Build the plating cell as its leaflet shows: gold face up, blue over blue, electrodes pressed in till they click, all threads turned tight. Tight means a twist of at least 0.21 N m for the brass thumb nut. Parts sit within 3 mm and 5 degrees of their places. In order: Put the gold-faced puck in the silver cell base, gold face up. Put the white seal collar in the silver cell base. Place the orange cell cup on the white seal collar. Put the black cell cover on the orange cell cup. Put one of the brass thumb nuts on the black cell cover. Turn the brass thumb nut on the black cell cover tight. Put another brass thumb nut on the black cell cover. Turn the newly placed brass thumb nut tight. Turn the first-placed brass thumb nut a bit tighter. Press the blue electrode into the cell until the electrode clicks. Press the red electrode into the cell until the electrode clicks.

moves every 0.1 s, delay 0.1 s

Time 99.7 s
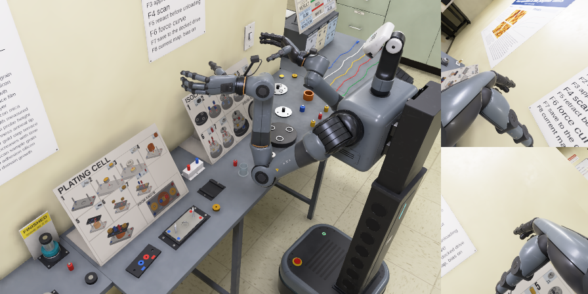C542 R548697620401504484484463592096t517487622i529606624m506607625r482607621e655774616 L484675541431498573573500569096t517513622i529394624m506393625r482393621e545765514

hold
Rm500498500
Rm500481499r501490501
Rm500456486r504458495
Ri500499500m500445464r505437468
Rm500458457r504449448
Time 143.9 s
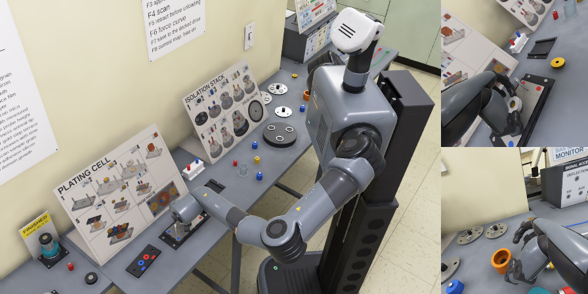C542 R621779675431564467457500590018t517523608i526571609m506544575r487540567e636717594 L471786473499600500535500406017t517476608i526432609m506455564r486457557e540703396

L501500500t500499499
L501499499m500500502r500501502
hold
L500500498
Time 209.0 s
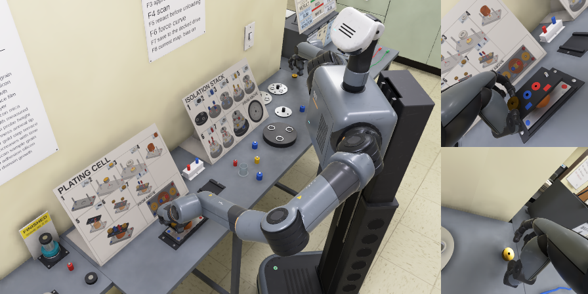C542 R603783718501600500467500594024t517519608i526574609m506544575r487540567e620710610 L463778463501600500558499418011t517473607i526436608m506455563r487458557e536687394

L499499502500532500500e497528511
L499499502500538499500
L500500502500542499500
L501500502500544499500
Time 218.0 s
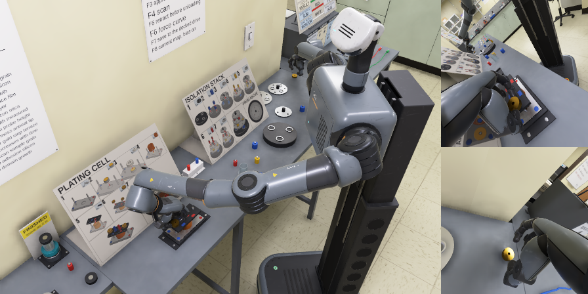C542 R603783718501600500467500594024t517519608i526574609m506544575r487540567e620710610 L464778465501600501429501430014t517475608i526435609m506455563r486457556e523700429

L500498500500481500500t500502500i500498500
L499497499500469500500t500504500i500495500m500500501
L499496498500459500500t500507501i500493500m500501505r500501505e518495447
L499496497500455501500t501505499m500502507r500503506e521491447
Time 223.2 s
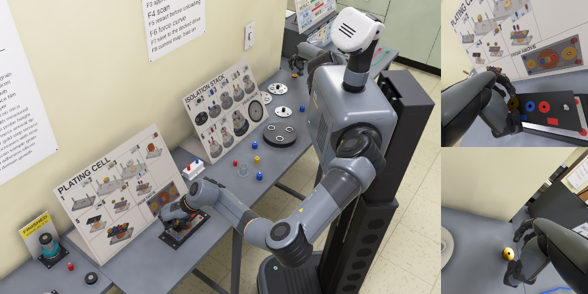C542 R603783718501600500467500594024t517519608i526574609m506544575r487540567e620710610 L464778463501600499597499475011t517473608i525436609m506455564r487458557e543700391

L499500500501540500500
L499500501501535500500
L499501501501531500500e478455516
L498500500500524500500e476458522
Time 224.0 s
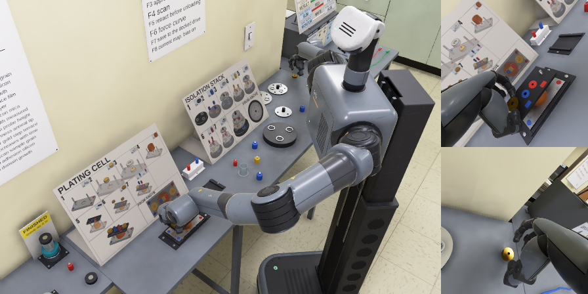C542 R603783718501600500467500594024t517519608i526574609m506544575r487540567e620710610 L464778463500600500548500412011t517473607i525436609m506455564r487458557e533681397

L498500500500528499500e502535504
L498500501500538499500
L499500502500544499500
L499500502500546499500
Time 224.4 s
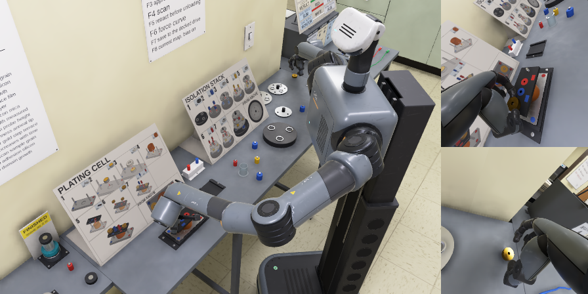C542 R603783718501600500467500594024t517519608i526574609m506544575r487540567e620710610 L464778464500600500497500400011t517473607i525436609m506455564r487458557e531694403

L500500502500546499500e480511549
L501500502500544499500
L501500502499537499500
L501500502499527499500
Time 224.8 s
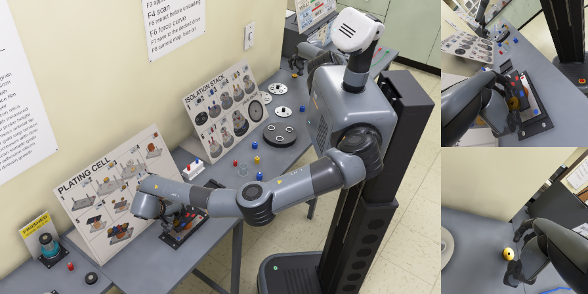C542 R603783718501600501467500594024t517519608i526574609m506544575r487540567e620710610 L464778464500600501434501425011t517473607i525436609m506455564r487458557e523698424

L501500501499515499500
hold
hold
Lt500493498i499509496r500499500
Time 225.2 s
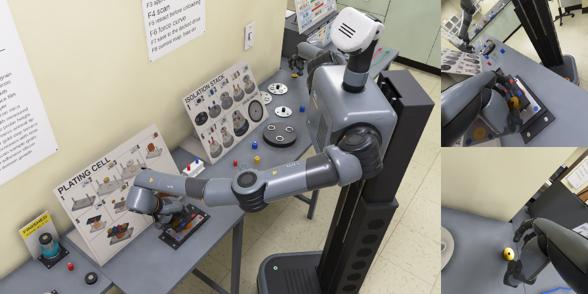C542 R603783718501600501467500594024t517519608i526574609m506544575r487540567e620710610 L464778464501600501428501431011t517473607i525436609m506455564r487458557e522698430

L500500501t500497499i500504499
Lt500501500i500499500r500501500
L500500501499498500500r500501500
L500499500500489500500t500502500i500499500
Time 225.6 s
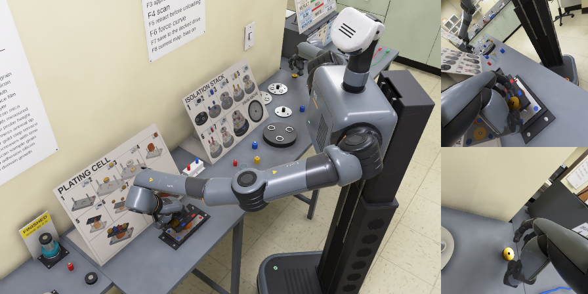C542 R603783718501600500467500594024t517519608i526574609m506544575r487540567e620710610 L464778465500600501429501430014t518475608i526434610m506455564r487458557e522698430

L500499500500479499500t500503500i500499500e506496468
L500497498500467499500t500505500i501494499m500500501r500500501
L500495497500457500500t500507501i501493500m500501505r500501505
L500496497500452500500t500504500m500500506e521487446
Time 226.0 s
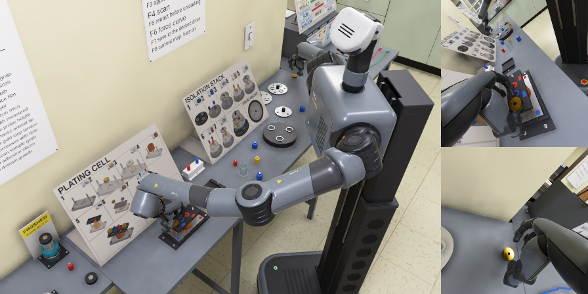C542 R603783718501600500467500594024t517519608i526574609m506544575r487540567e620710610 L463776464501600500477500403023t517481609i526428609m506456567r487459560e527696411

R500499499 L500498497500452500500t500500499i500498500m500500506r500501506e520482456
R499500500 L500499497501457500500m500500506r500501505
R500501501 L500500499501463501500r500500504
L499500499500467501500m500501503e506473487
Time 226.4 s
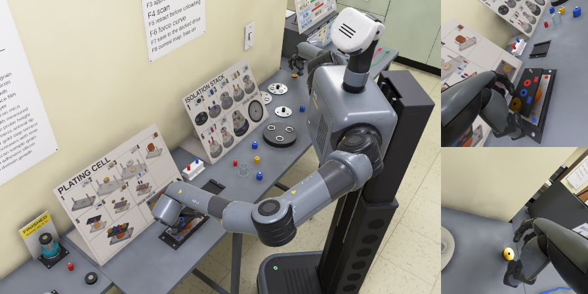C542 R603783718501600500467500594024t517519608i526574609m506544575r487540567e620710610 L463776463501600499532499405022t517480607i526427609m506456573r487460565e534687397

L500500499500472500500r500500501
L500500499501477500500m500500501r500500501
L501500500501479501500e508501491
L502500500500479501500
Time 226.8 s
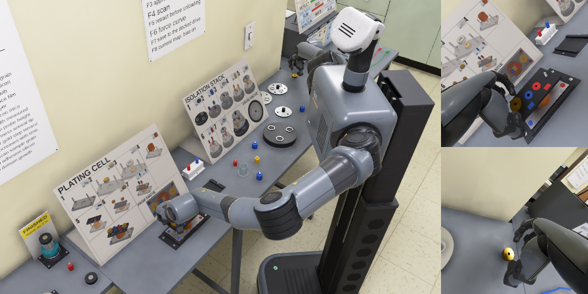C542 R603783718501600500467500594024t517519608i526574609m506544575r487540567e620710610 L463776463501600500565499424022t518480607i526427609m506456575r487460567e535681394

L502501499500472500500
L500501498500463500500
L499500497500456501500e513537497
L500499498500453501500
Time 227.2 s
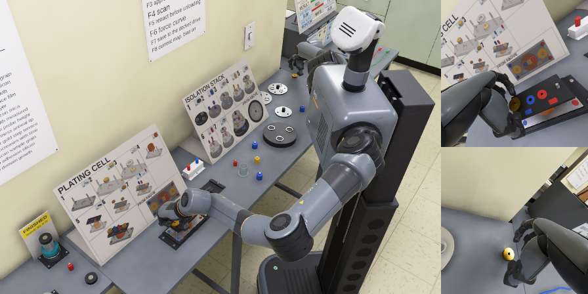C542 R603783718501600501467500594024t517519608i526574609m506544575r487540567e620710610 L464777462502600500594499467022t518480607i526427609m506456575r487460567e542696390

L501499499500452501500
L501500499500451501500e491525523
L501501500499451500500
L501500500499451500500
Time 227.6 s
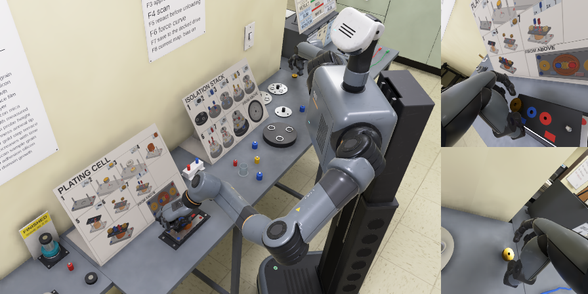C542 R603783718501600501467500594024t517519608i526574609m506544575r487540567e620710610 L464776462500600501592499539022t518480607i526427609m506456575r487460567e539707399

L502501500499451499500e485520539
L503503501499451499500
L503504501499456499500
L503504501499466499500e492510534
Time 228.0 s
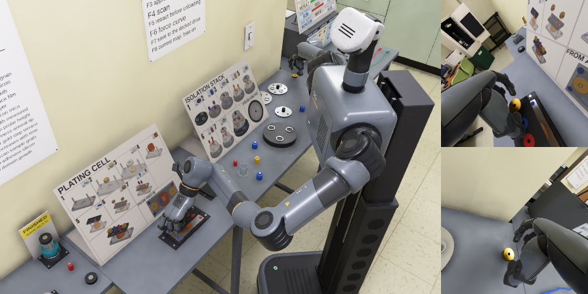C542 R603783718501600500467500594024t517519608i526574609m506544575r487540567e620710610 L465777462500600501544499590022t518480607i526427609m506456575r487460567e535716415

L502503501499477499500
hold
L501501500499498499500
L500500499
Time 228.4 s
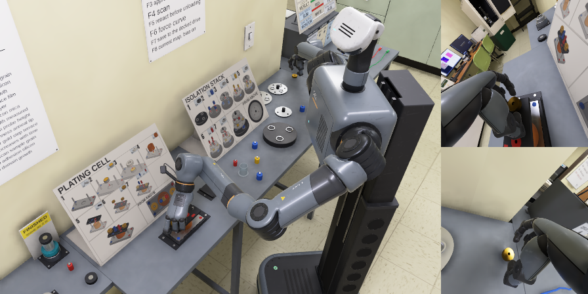C542 R603783718501600500467500594024t517519608i526574609m506544575r487540567e620710610 L466778463500600500525500597022t518480607i526427609m506456575r487460567e533717422

hold
Lt500495500i500505500
hold
Li500505500
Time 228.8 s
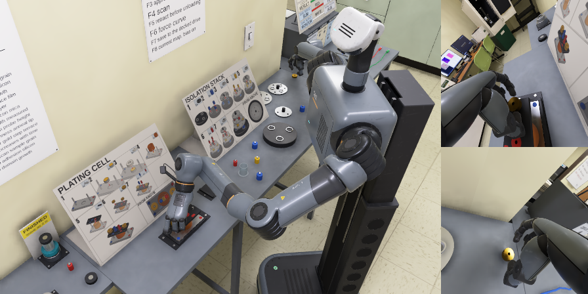C542 R603783718501600500467500594024t517519608i526574609m506544575r487540567e620710610 L465778463501600500525500597017t517477607i526431609m506456575r487460567e533717422

L500500499500501500500t500499500i500505500
Lt500503500i500505500
Li500505500
L500500500t500499500i500501499
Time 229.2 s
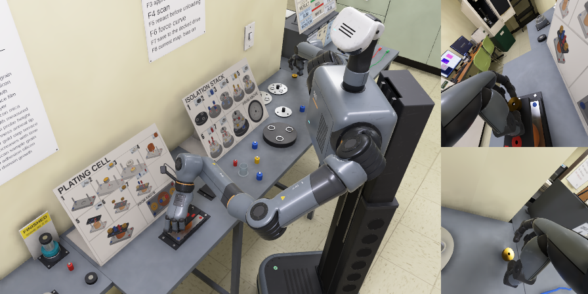C542 R603783718501600500467500594024t517519608i526574609m506544575r487540567e620710610 L465778462501600499526500597016t517478607i526436609m506456575r487460567e533717421

L500500501500501500500t500494499i499504498m500500498r500500498
L500500501500505500500t501493498i500505497m500500497r500500497
L500499500500512500500t500496499i499504498m500500497
L499499499501523500500t500495499i499506498m500500497r500500497
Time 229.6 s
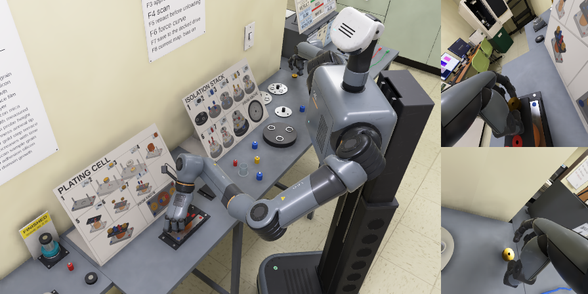C542 R603783718501600500467500594024t517519608i526574609m506544575r487540567e620710610 L465778463501600499535500594013t518475607i526436609m506456572r487460564e533716419

L498500498501535500500m500500497r500500497e506488467
L498500498500543501500m500500497r500500497
L498500498500546500500t501494498i499508497m500500497r500500497
L498500499500546500500t501493497i499509496m500500497r500500497e512479464
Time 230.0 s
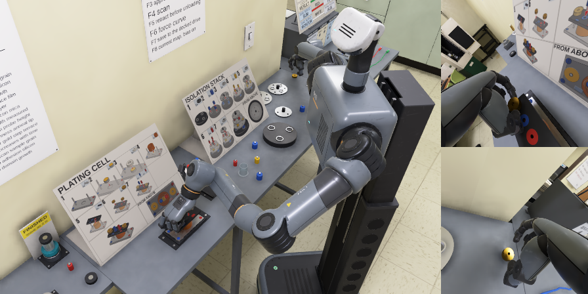C542 R603783718501600500467500594024t517519608i526574609m506544575r487540567e620710610 L465778462501600499582500557012t517474608i525436609m506456568r487460561e537711404

L498500499501546500500t501492496i499510495m500500497
L498500499501546500500t501491496i499511495m500500497r500499498
L498500500501546500500t502490496i499511494m500500497r500499498e509477478
L498500500501546500500m500499498
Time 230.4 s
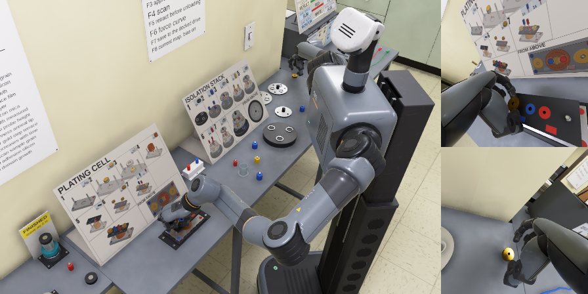C542 R603783718501600500467500594024t517519608i526574609m506544575r487540567e620710610 L464778462500600499600500491011t517474607i525437609m506456565r487459558e542701392

R500500500 L498500500501546499500r500499499
L499500501501540499500
L499500500501528500500
L499499500501520500500e487474508
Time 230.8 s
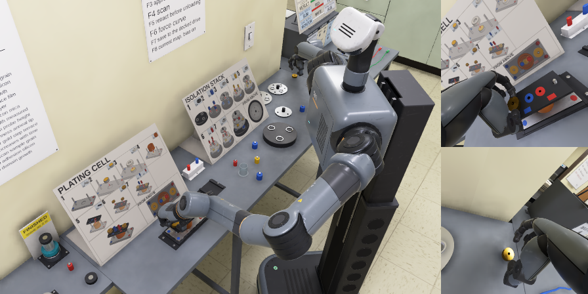C542 R603783718501600500467500594024t517519608i526574609m506544575r487540567e620710610 L463778463500600500578499438011t517473607i525436609m506455564r487458557e539689391

L500500501501517500500t501492497i499510496r500499500e483467514
L499500500500516500500e482467518
L498499499499516500500t501495498i499508497e487480515
L498500500499517500500t501496498i499507497e496500506
